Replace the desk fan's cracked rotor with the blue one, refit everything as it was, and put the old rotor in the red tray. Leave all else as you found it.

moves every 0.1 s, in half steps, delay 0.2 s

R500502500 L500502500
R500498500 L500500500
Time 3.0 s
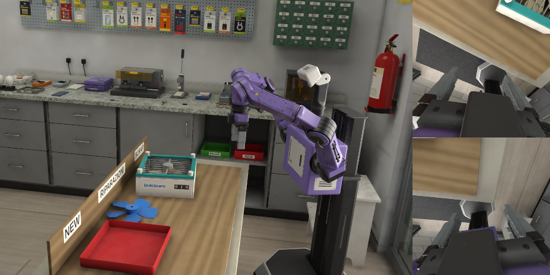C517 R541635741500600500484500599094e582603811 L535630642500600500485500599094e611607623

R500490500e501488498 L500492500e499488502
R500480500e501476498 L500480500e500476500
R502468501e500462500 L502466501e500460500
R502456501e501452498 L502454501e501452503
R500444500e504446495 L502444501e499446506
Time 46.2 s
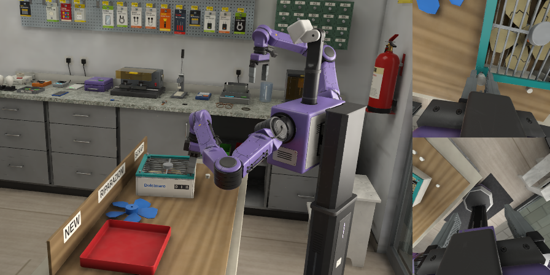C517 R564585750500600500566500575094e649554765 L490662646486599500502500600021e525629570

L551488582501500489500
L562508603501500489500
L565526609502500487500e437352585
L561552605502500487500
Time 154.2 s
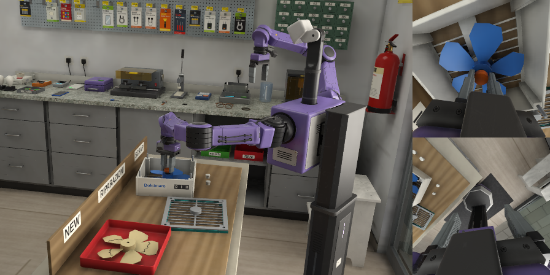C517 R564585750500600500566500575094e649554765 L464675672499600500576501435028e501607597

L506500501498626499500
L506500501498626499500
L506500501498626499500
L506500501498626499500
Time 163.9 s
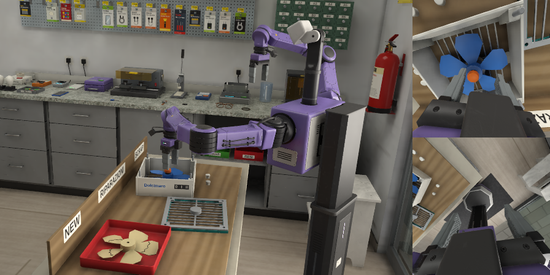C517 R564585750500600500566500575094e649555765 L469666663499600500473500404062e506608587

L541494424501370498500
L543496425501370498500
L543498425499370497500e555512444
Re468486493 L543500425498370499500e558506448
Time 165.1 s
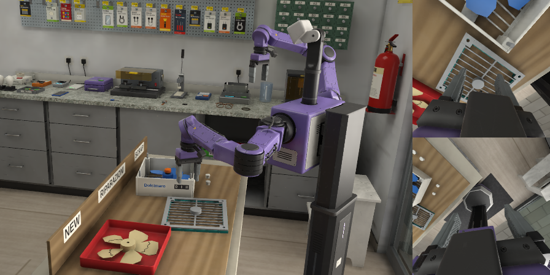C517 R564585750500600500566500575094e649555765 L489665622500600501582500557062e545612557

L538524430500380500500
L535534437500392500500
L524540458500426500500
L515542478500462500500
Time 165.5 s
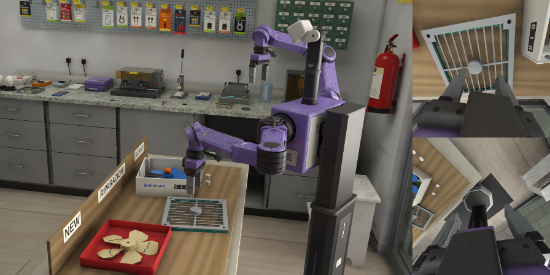C517 R564585750500600500566500575094e649555765 L496669609500600500519500598062e561608553

L507530495
L503514499500498500500
hold
hold
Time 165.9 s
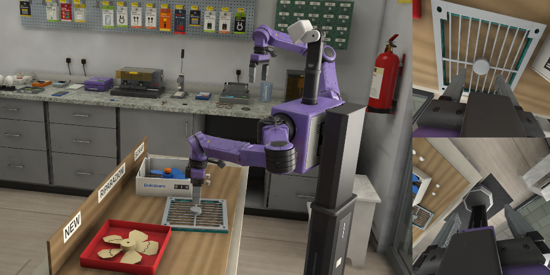C517 R564585750500600500566500575094e649555765 L497675606500600500502500600062e564608553

hold
L504516502500500500494
L504534502
L504552500
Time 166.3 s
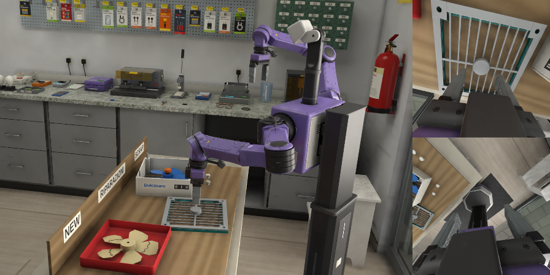C517 R564585750500600500566500575094e649555765 L497675606500600500502500600061e564608553

L503558499
L503550499
L504536500e476518504
L504518500
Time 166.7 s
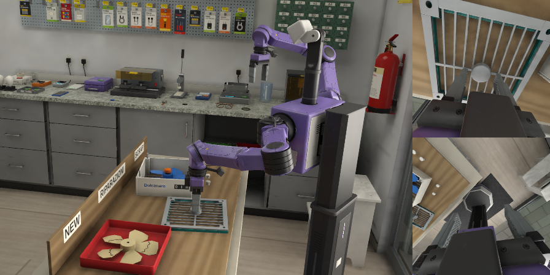C517 R564585750500600500566500575094e649555765 L497685606500600500502500600056e562610553

hold
hold
L504500502500500500460
L504500502500500500460
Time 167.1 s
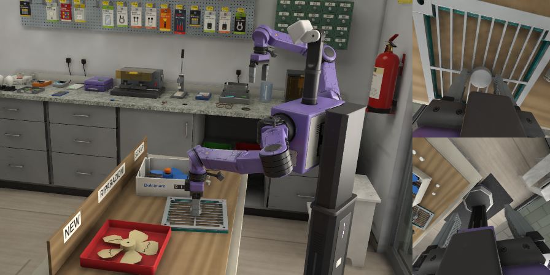C517 R564585750500600500566500575094e649555765 L497687606500600500502500600056e562611553

L504500500500500500460
L504500500500500500490
L504500500500500500490
L503500499500500500490
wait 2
L504500502
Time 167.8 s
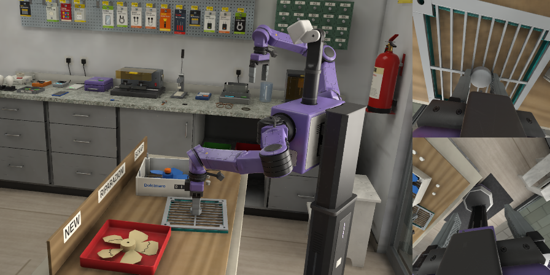C517 R564585750500600500566500575094e649555765 L497687606500600500502500600042e561611553

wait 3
L504482500
L504460500
L503428499
L503404504
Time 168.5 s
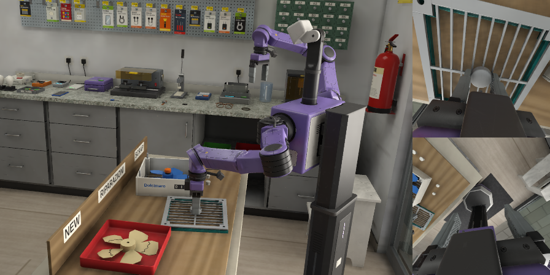C517 R564585750500600500566500575094e649555765 L497684606500600500502500600042e562610553

L497390516
L489388532
L472406562
L460432587
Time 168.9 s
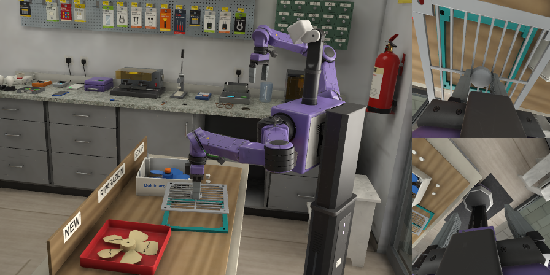C517 R564585750500600500566500575094e649555765 L496666609500600500502500600042e562606553

L451464607
L447484614
L448496617
L448498617501500503500
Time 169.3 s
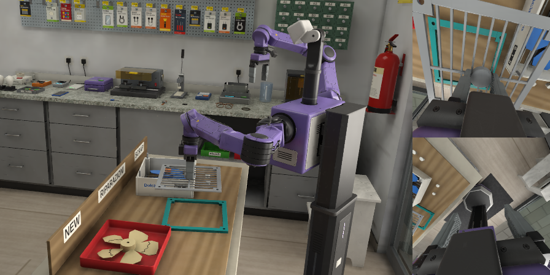C517 R564585750500600500566500575094e649555765 L487657626501600499502501600042e540604559

L448500617
L448500617
L446500618
L447500616
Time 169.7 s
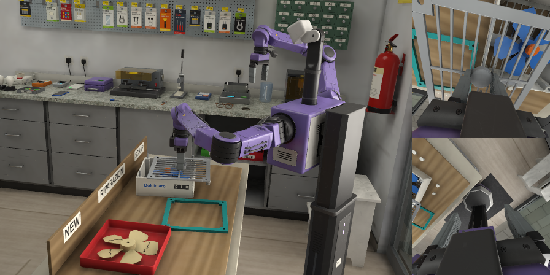C517 R564585750500600500566500575094e649555765 L477657646501600499502501600042e518609573

L449502611
L456506601
L469514574
L480520546
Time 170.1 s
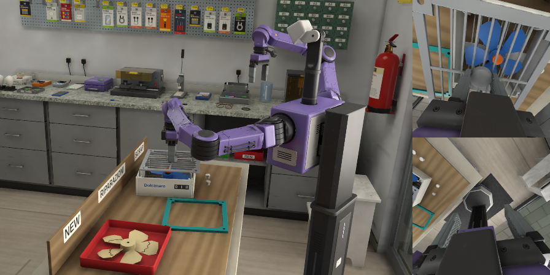C517 R564585750500600500566500575094e649555765 L467657667501600499502501600042e504613592

L490518520
hold
hold
hold
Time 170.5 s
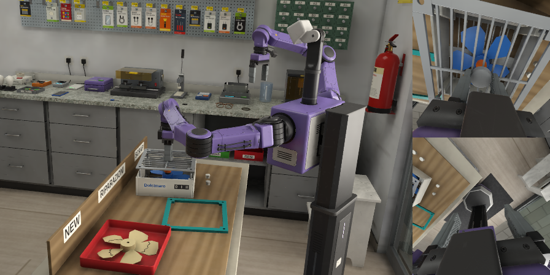C517 R564585750500600500566500575094e649555765 L464660673500600500502500600042e501614597

hold
L506508501
L506518501
L504522500
L504520500
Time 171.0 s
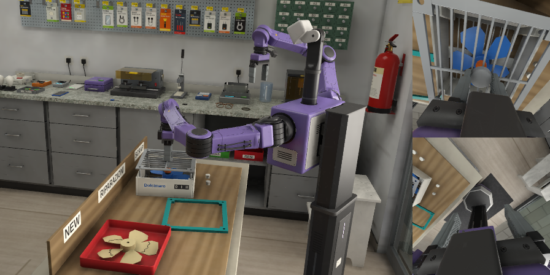C517 R564585750500600500566500575094e649555765 L464661673500600500502500600042e501614597

L504512500
hold
hold
hold
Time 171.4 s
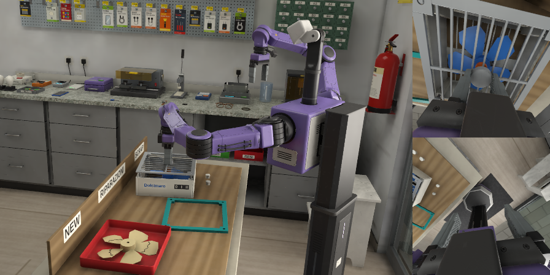C517 R564585750500600500566500575094e649555765 L464665673500600500502500600042e501615597

L504512502
L504522502
L504526500
L504520500
L504512500
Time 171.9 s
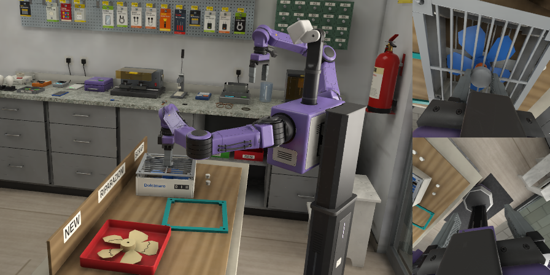C517 R564585750500600500566500575094e649555765 L464667673500600500502500600042e501615597

L504506502500500500516
hold
hold
hold
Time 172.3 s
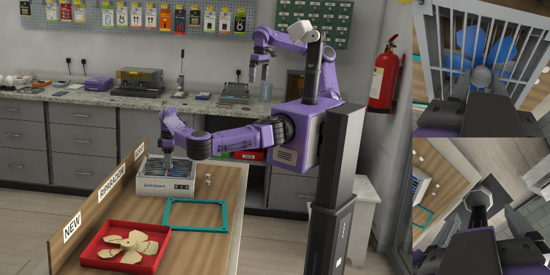C517 R564585750500600500566500575094e649555765 L464669673500600500502500600058e501616597

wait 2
L504482500
L505464498
L508450488e503498493
L513446473500500500478e509492477
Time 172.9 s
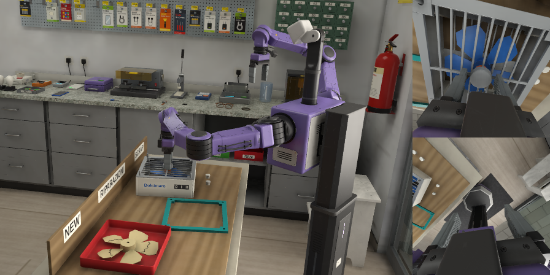C517 R564585750500600500566500575094e649555765 L464668673500600500502500600058e501615597

L524458441e526492450
L533472412
L540486393
L544496386
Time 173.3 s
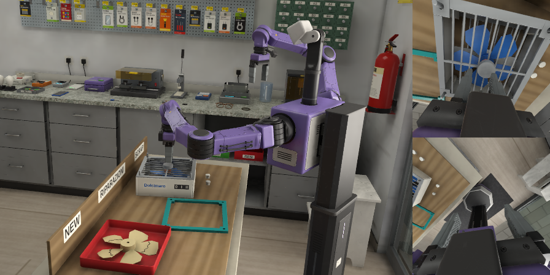C517 R564585750500600500566500575094e649555765 L467659666500600500502500600036e506613588

L545500384
L545502382
L544502381
L543504383
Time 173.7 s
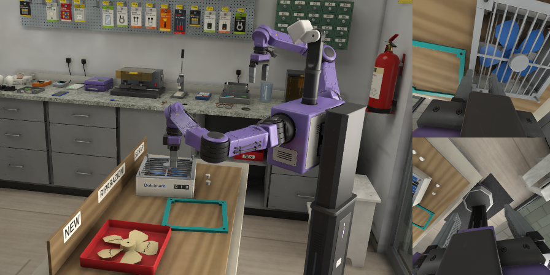C517 R564585750500600500566500575094e649555765 L474658645499600500502500600036e520608571

L543506383
L544506381
L544508381
L543510383
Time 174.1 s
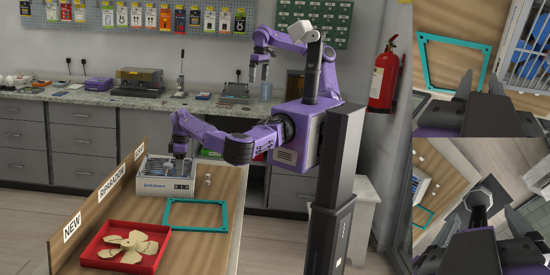C517 R564585750500600500566500575094e649555765 L481659624500600500502500600036e541605558

L543514383
L545516384
L545522384
L543528387
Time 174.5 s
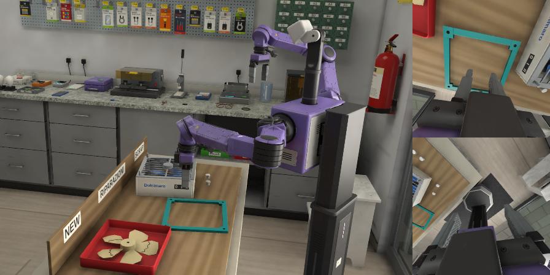C517 R564585750500600500566500575094e649555765 L488661603500600500502500600036e562605553

L537542400
L531552417
L521554448
L512544475
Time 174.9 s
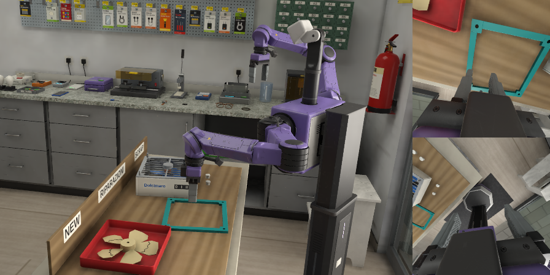C517 R564585750500600500566500575094e649555765 L495667583500600500502500600036e578609554

L505528494
hold
L504502502
hold
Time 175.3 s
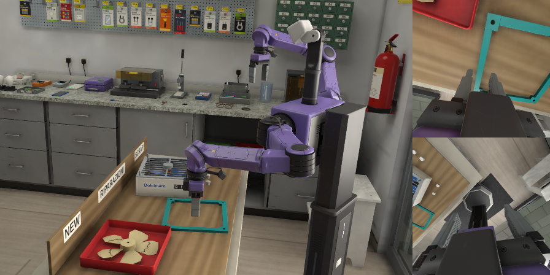C517 R564585750500600500566500575094e649555765 L496674578500600500502500600036e580611554

hold
L504512502500500500495
L504528502
L504550502e470532497
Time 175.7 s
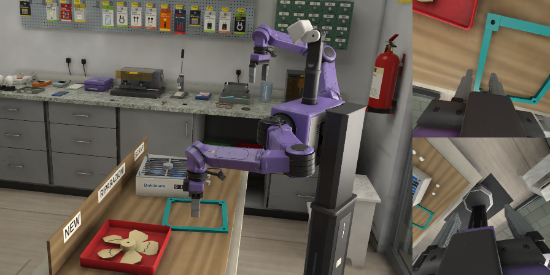C517 R564585750500600500566500575094e649555765 L496674578500600500502500600035e580611554

L503564499e470534497
L503564499
L504556500e464508496
L504540502e467500495
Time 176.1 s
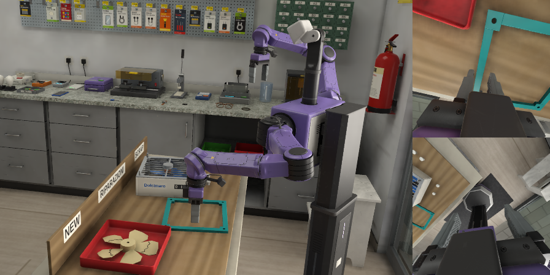C517 R564585750500600500566500575094e649554765 L496684578500600500502500600031e579615554

L504526500e464494496
L504512500e470498497
Le472502498
hold
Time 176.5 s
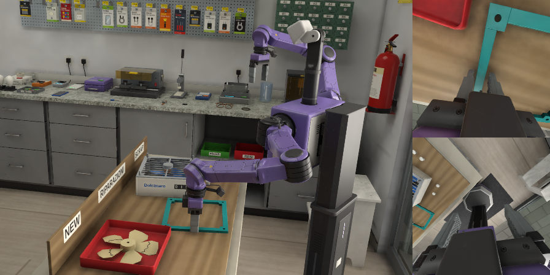C517 R564585750500600500566500575094e649555765 L496691578500600500502500600031e577614554

L504502500500500500469
hold
hold
hold
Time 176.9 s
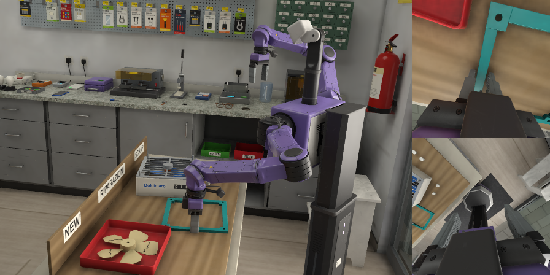C517 R564585750500600500566500575094e649554765 L496691578500600500502500600017e577614554

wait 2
L504484500
L504462500
L502430501
L503406504502500501500
L501390507e480466499
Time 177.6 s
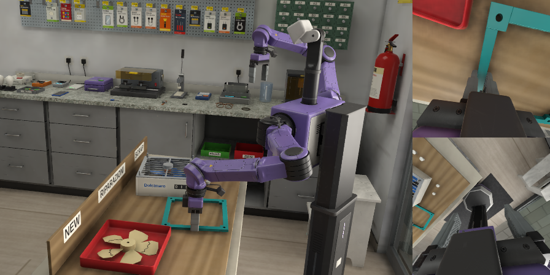C517 R564585750500600500566500575094e649555765 L496687578500600499502501600017e578611554

L497384516e477464498
L486392538e448464497
L472406562
L460436587
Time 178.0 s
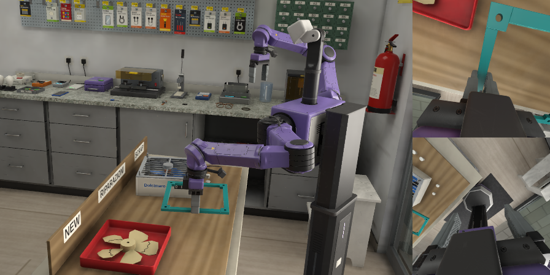C517 R564585750500600500566500575094e649555765 L496667580500600500502500600017e578604554

L453462602
L449484611
L448494613
L449500615
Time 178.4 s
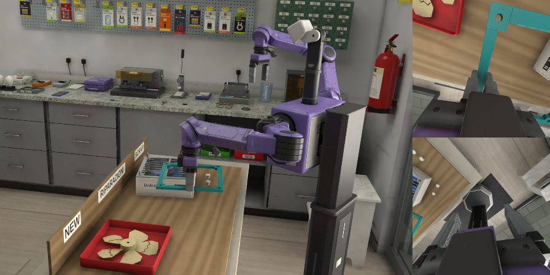C517 R564585750500600500566500575094e649554765 L488656595500600499502501600017e562598554

L449500615
L449500615
L447500614
L448500613
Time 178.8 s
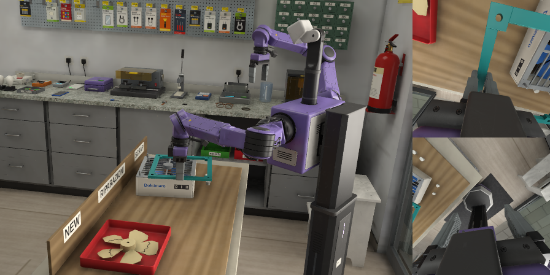C517 R564585750500600500566500575094e649555765 L478656616501600499502501600017e539599560

L449500611
L454508600
L462516584
L477526553
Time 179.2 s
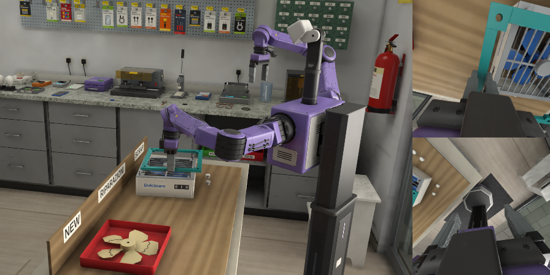C517 R564585750500600500566500575094e649555765 L468656636501600499502501600017e520607571

L492530527
L501524507
hold
hold
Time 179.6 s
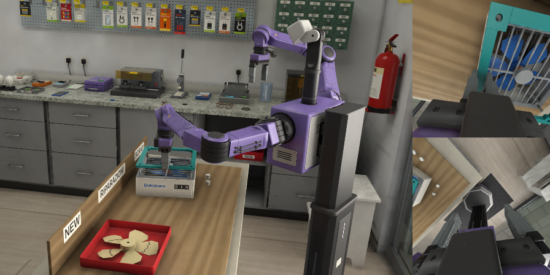C517 R564585750500600500566500575094e649555765 L464661645501600500502500600017e514610577

hold
hold
L503508499
L503516499
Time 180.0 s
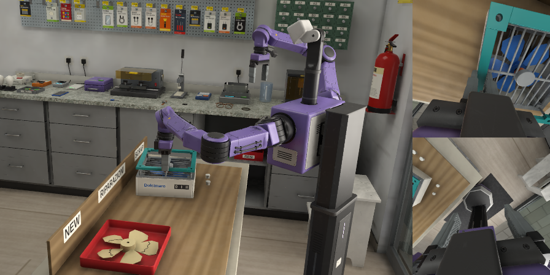C517 R564585750500600500566500575094e649555765 L464662645500600500502500600017e514610576

L503522499
L502520501502500501500
L504514502
hold
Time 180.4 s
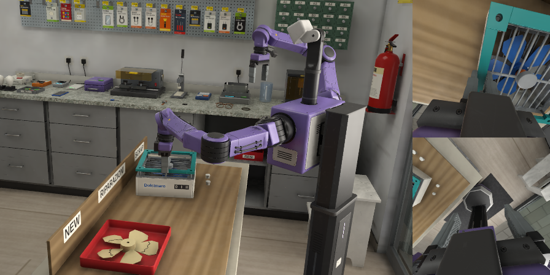C517 R564585750500600500566500575094e649555765 L464665645500600500502500600017e514610576

hold
hold
L504506502
L504514502
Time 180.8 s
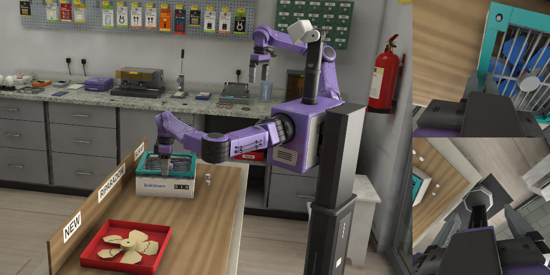C517 R564585750500600500566500575094e649555765 L463666645500600500502500600017e515610576

L504516502
L504514500
L504508500
L504504500500500500514
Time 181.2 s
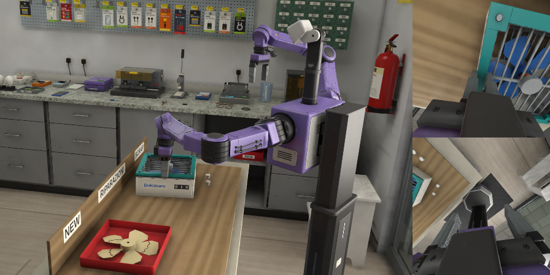C517 R564585750500600500566500575094e649555765 L463669645500600500502500600017e514611576

hold
L504500502
hold
hold
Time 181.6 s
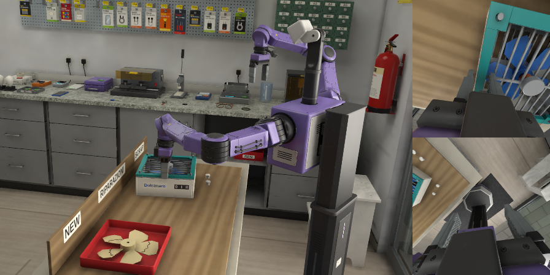C517 R564585750500600500566500575094e649555765 L464669645500600500502500600031e514611576

hold
L504482502
L505464503
L517456510
L535462524500500500507
L564474546
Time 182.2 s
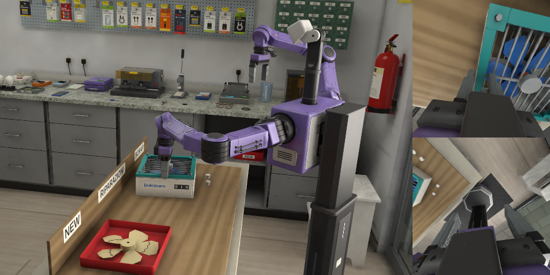C517 R564585750500600500566500575094e649555765 L464665645500600500502500600031e514610576

L587484564
L603494576
L609500579
L610508581
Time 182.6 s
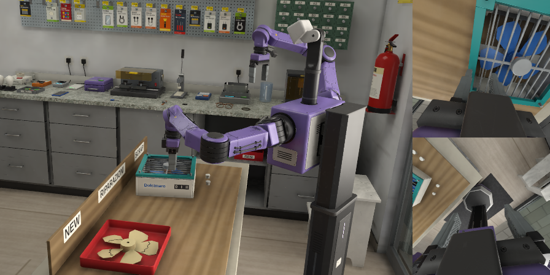C517 R564585750500600500566500575094e649554765 L475661653500600500502500600038e513611578

L610516581e468528549
L607532578
L601548573
L582570559
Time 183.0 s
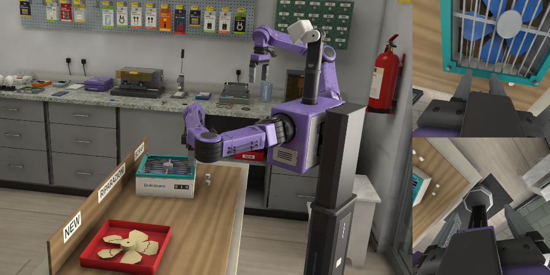C517 R564585750500600500566500575094e649554765 L494663668499600500502500600038e506615588

L562584545
L537578524
L517562510e505526498
L505534503
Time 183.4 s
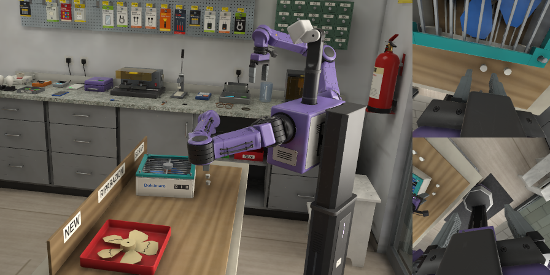C517 R564585750500600500566500575094e649554765 L508675678500600500502500600038e502622597

hold
L504502502
hold
hold
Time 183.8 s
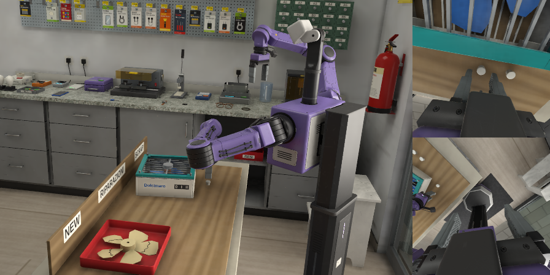C517 R564585750500600500566500575094e649554765 L509681679500600500502500600038e503624597

hold
hold
L504512500500500500496
L504526502
L504538502
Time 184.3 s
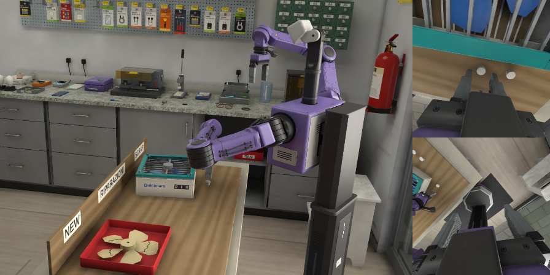C517 R564585750500600500566500575094e649554765 L509682679500600500502500600038e503624596

L504540502
L504534500
L504526500
hold
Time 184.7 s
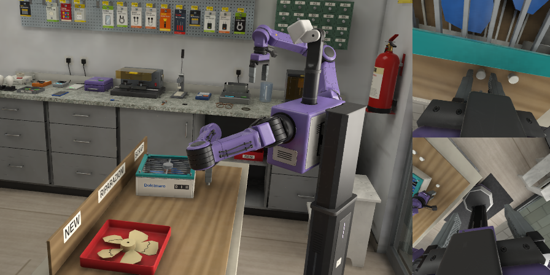C517 R564585750500600500566500575094e649554765 L509688679500600500502500600034e503626597

hold
hold
L504500502499500502466
hold
